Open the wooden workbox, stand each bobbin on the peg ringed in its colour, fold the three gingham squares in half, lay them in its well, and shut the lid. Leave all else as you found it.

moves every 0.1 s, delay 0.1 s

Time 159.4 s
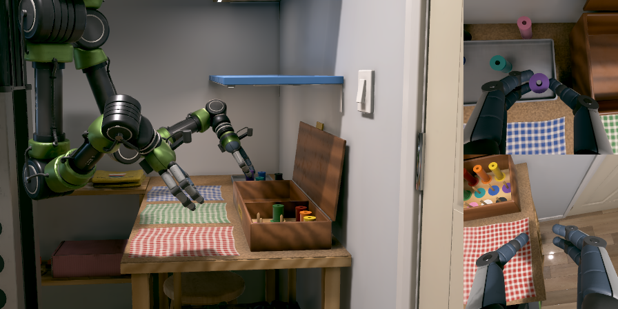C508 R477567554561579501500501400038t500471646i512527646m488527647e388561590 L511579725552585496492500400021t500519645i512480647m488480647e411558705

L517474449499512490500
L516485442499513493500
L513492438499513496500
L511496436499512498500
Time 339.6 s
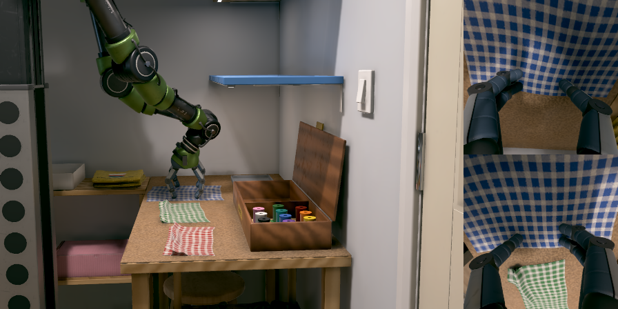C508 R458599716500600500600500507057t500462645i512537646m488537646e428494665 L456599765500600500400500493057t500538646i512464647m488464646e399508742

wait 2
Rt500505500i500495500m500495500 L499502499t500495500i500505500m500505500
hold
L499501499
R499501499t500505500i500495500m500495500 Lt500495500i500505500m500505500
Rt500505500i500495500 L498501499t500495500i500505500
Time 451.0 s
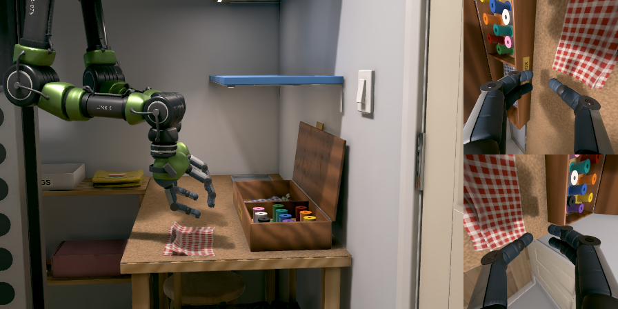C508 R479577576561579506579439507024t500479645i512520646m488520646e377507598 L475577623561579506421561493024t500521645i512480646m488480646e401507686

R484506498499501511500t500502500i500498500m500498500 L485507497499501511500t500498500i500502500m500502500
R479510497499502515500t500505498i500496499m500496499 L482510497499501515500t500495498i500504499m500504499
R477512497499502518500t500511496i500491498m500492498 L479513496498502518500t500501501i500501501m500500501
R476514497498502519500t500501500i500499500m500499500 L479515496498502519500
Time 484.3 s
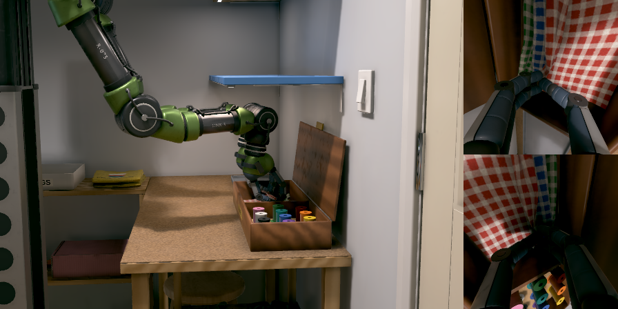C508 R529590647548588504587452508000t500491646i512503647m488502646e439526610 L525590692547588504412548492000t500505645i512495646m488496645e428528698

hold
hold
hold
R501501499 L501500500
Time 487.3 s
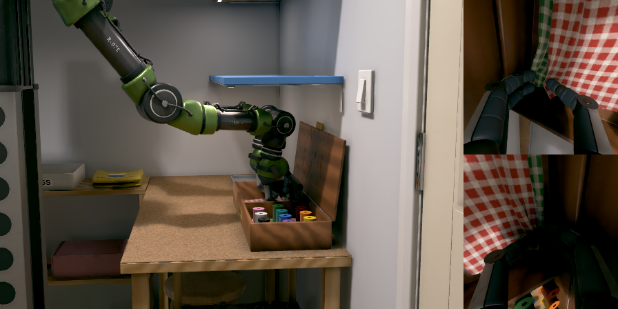C508 R538593648544590504589456507016t500483645i512516647m488516647e450519614 L534592693544590504410544492016t500518645i512484647m488484647e439522698

R497489499500500494500 L497490500501500494500
R494485499501500490500 L494487500501500490500
R492482499501500487500 L492483499501500487500
R489480499501500485500 L489482499501500485500
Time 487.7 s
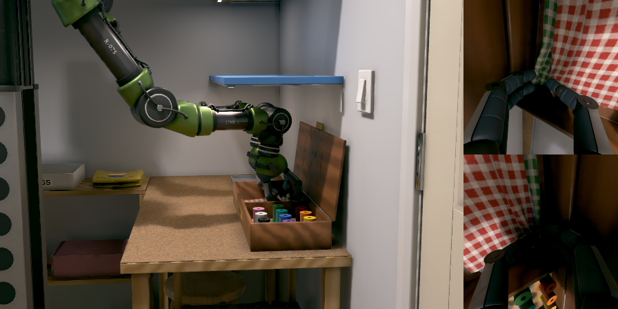C508 R537589648551586504586449507016t500483645i512516647m488516647e444523612 L533588693551586505414551492016t500518645i512484647m488484647e433526698

R487479499501500484500 L487481498501500484500
R485481499501500483500 L485482498502500484500
R484483499501500484500 L484484498502500484500
R487488499501500488500 L488489499501500488500
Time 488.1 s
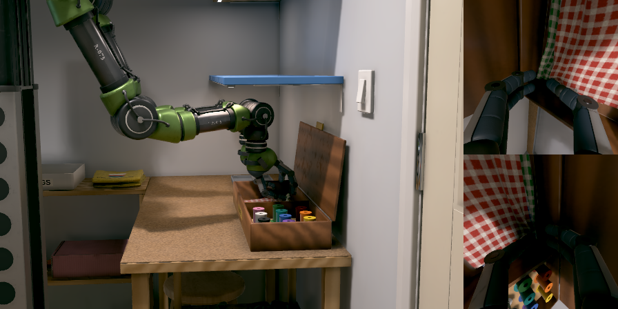C508 R534584647563577505577436507016t500483645i512516647m488516647e435528609 L530583692563578506423563493016t500518645i512484647m488484647e424530698

hold
L497497500
hold
hold
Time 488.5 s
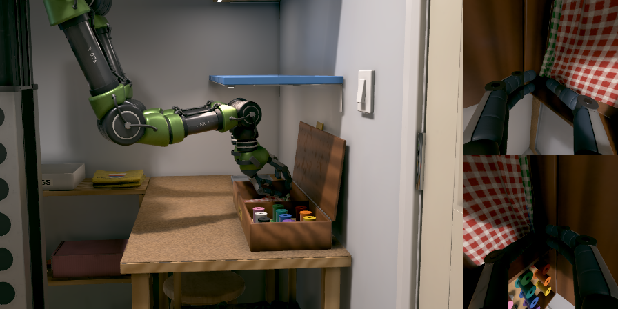C508 R532581647569572505572431506016t500483645i512516647m488516647e428531607 L528581692569572506428569494016t500518645i512484647m488484647e416533699

hold
R499502500500499504500t500504500i500495500m500496500 L498502500500500504500t500497501i500505500m500504500
R499505499500499509500t500505500m500495500 L498505500499500509500t500496501m500505500
R501511499499499515500t500505500i500495500m500495500 L499510500499500514500t500496500i500506500m500505500
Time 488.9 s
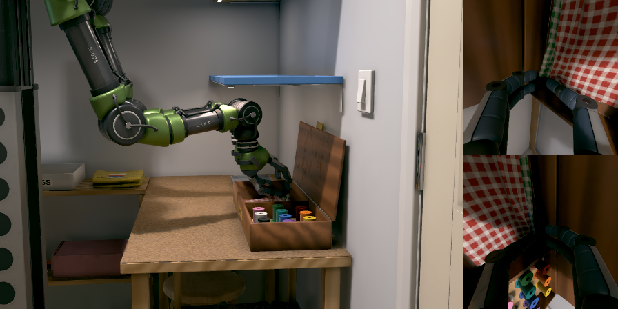C508 R531582647567574506574433506011t500486645i512513647m488514647e429531607 L527582692567574506426567494011t500516646i512487647m488487647e417533699

R502515499499500518500t500505500i500494500m500495500 L500514500499500517500t500494500i500506500m500505500
R502518500498500519500t500505500i500494500m500495500 L500517500499500519500t500494500i500506500m500505500
R501518500498500519500t500505500i500494500m500495500 L500517500498500519500t500495500i500506500m500505500
R501518500498500518500t500505500m500495500 L499516500498500518500t500494500m500505500
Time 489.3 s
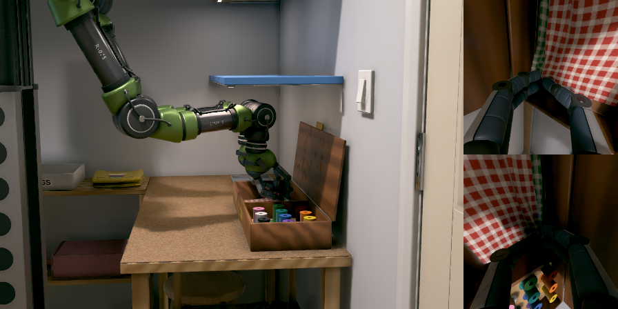C508 R532588647552585505585448508000t500492645i512507647m488508647e439526610 L528587692552585505415552493000t500509646i512494647m488492647e427529698

R501516500499500515500t500504499i500496499m500497499 L499515499499500516500t500493497i500506498m500505498
R501515500499500511500t500511495i500490496m500491496 L499514499499500512500t500485492i500512494m500512494
R500513500500500507500t500519489i500484492m500485492 L499513499t500481489i500516492m500516492
R499510499500500504500t500520488i500483491m500483492 L499510500500500504500t500484491m500513494
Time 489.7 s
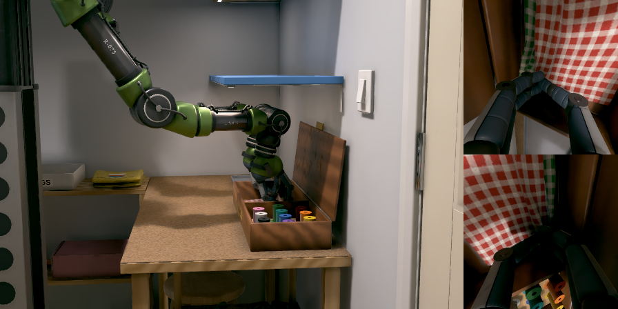C508 R532592647540592503591460508000t500496644i512503646m488504646e446521613 L527592692540592504409540492000t500503644i512498646m488497645e434525698

R498507499t500513493i500489494m500490495 L499507500t500479487i500519490m500517491
R499503500t500518489i500483491m500485492 Li500518490
R499501500t500520487i500482490m500484491
hold
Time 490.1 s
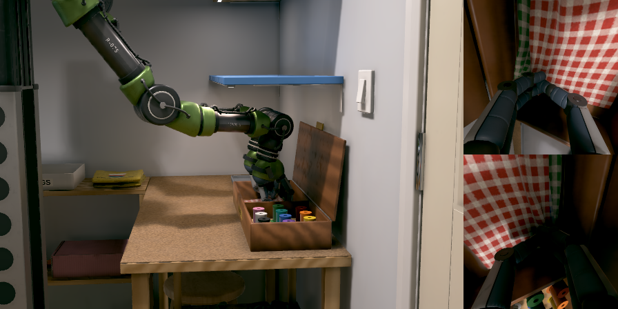C508 R532595647538592504592462508000t500499642i512501645m488502645e449519613 L527594692538593504408538492000t500501643i512499645m488499645e437524698

Rt500519488
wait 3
R499500500 L499500500
R499501500
L499501500
R499501500
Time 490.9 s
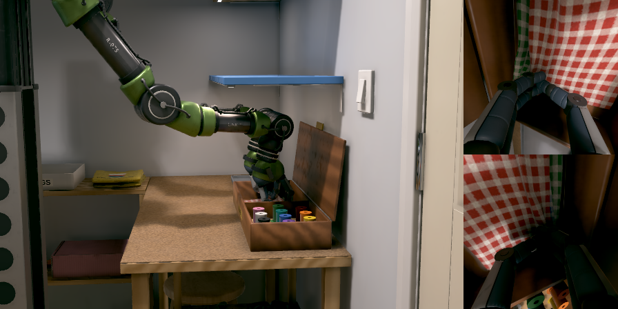C508 R532595647538593503592462508000t500499642i512501645m488502645e449519614 L527595692538593504408538492000t500501643i512500645m488499645e437524698

R499501500
R499502499 L499500500
hold
R499501499 L499500500
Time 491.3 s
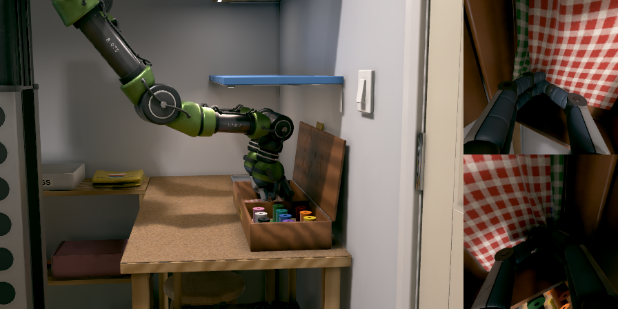C508 R532596647538593504592462508000t500499642i512501645m488502645e449519614 L527595692538593504408538492000t500501643i512500645m488499645e437524698

hold
R499500500
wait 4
R499500500 L500500500
R500500500 L501500500
R502501500 L502500500
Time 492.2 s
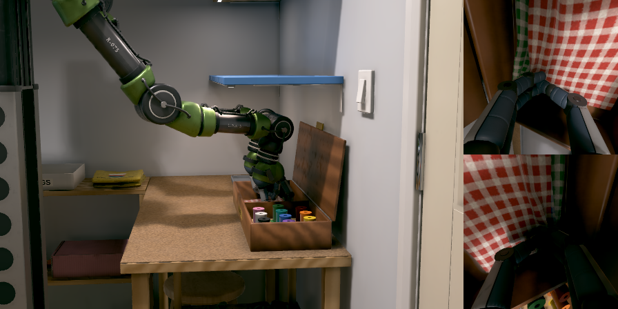C508 R532596647538593504592462508000t500499642i512501645m488502645e449519614 L527595692538593504408538492000t500501643i512500645m488499645e437523698

R503501500 L504500500
R503501500 L505500500
R504501500 L506501500
R504502500 L506501500
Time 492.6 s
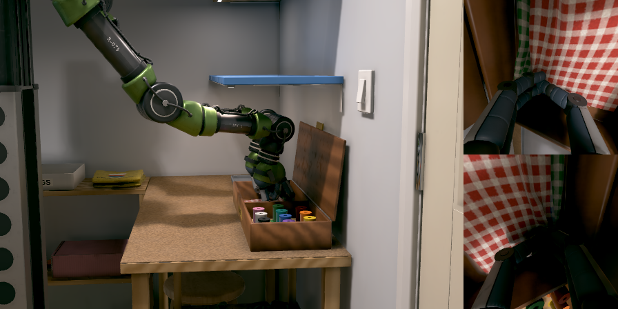C508 R533597647538593504592462508000t500499642i512500645m488502645e451518614 L528596692538593504408538492000t500501643i512500645m488499645e438523698

R504501500 L505501500
R504501499i500484491 L506501500
R504500499 L506500501
R504500499 L506501501
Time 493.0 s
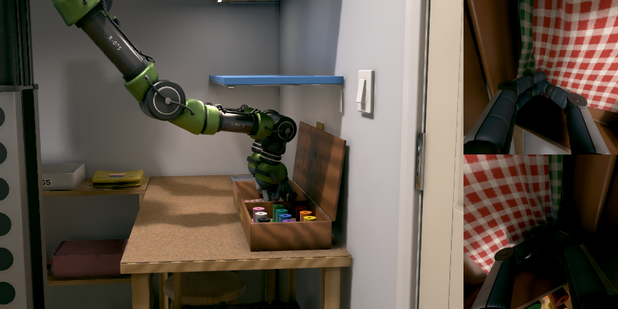C508 R535597648538592504592462508000t500499642i512500645m488502644e452517615 L530596692538593504408538492000t500501643i512500645m488499645e441521698

R504500500 L506501501
R504501500 L505501500
R503500500 L505500500
hold
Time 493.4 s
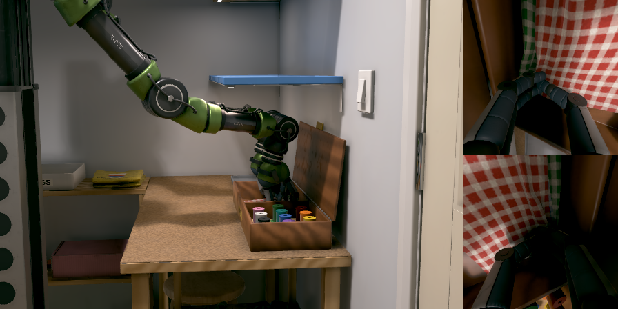C508 R536597648538593504592462508000t500499642i512500645m488502644e454515615 L533597693538593504408538492000t500501643i512500645m488499645e444519698

R501500499
L500500500
hold
hold
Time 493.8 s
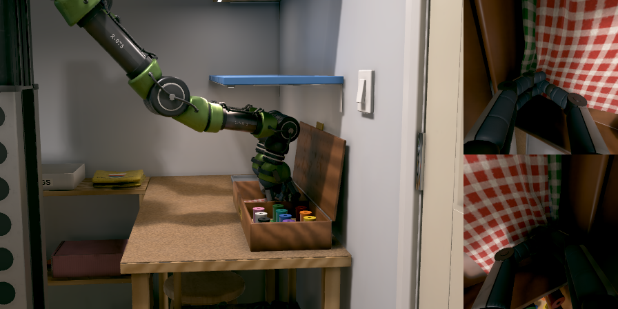C508 R537597648538593504592462508000t500499642i512500645m488502644e455515615 L534597693538593504408538492000t500501643i512500645m488499645e445518698

R499497499 L499497500499500500500
R499493499 L499493500
R499488499500500499500 L498488500499500498500
R498484500500500496500 L497484499500500496500
R495480500500500490500 L495480499501500490500
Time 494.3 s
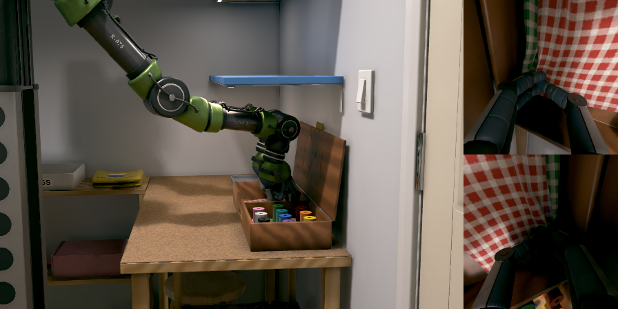C508 R537595648538592504592462508000t500499642i512500645m488502644e453516615 L534595693538592503408538492000t500501643i512500645m488499645e443520698

R493477499501500484500 L493477499501500484500
R491475499502500480500 L490476499502500480500
R490475499502500478500 L488476499502500478500
R487477499502500478500t500516490i500486492m500486493 L485477499502500478500i500516490
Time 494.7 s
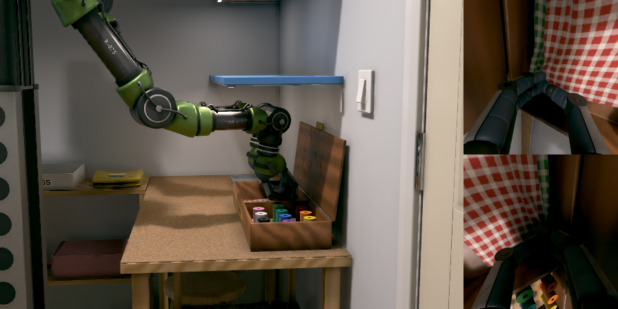C508 R536589648550587504586450508000t500499642i512500645m488502644e444523612 L532589693550587504414550492000t500501643i512500645m488499645e434526698

R483478498502500479500t500510494i500491495m500491496 L482478498502500479500t500486491i500511493m500511494
R477479498502500481500t500504498i500496498m500496499 L476479498501500481500t500492495i500506496m500506497
R471479497501500482500t500498500i500501500m500501500 L471479497501500482500t500499499i500501499m500501499
R467481496501501485500t500497501i500502501m500502501 L466480497501499485500t500503501i500498501m500498501
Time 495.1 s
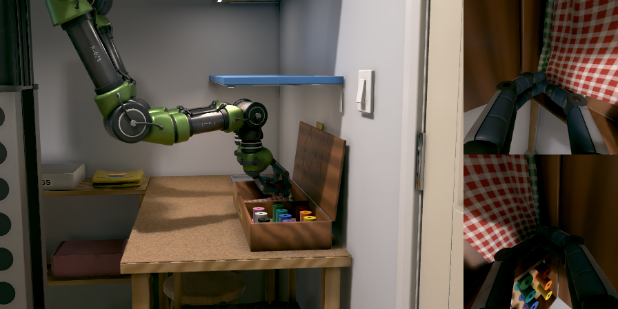C508 R532582647567574506573432507000t500498643i512501645m488502645e429531607 L528582692568574506427568494000t500501642i512499645m488498645e417533699

R466483497501500487500 L466483498501499487500t500503501
R474488497m500501500 L474488498m500499501
Rt500499500i500501500m500501500
R494497499500500498500
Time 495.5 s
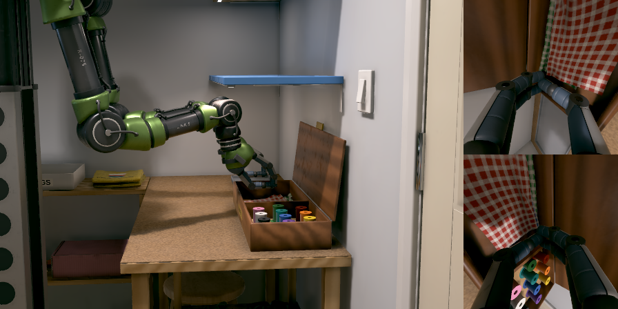C508 R522576646578562507562422506000t500496643i512503646m488504646e414536601 L518576691578562507438578494000t500505643i512497646m488496646e400537700

hold
hold
hold
hold
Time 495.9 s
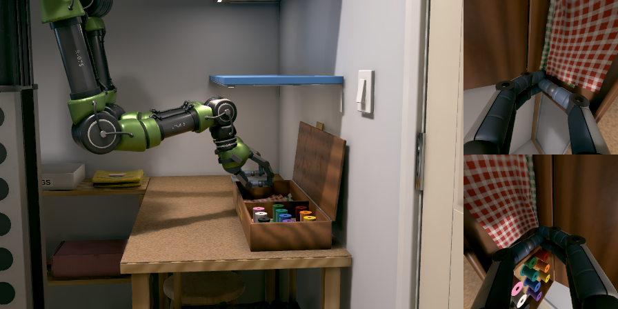C508 R521576646578562507561421506000t500496643i512503646m488504646e414536601 L517576691578562507438578494000t500505643i512497646m488496646e399537700

hold
R488498499500500499500 L489497498501501499500
R478496497500500498500 L478495496501500498500
R465492493501501497500 L465492493500500496500
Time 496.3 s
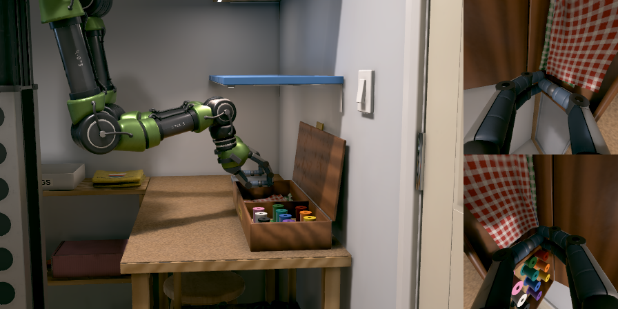C508 R521576646579562507561421506000t500496643i512503646m488504646e413536600 L517576691578562507438579494000t500505643i512497646m488496646e399537700

R458488489503501495500 L457488489499499494500
R458484482507503491500t500499500 L458484484495496491500m500501500
R464482475511505488500 L463482480492492488500
R472480467514507486500 L471480475489489486500
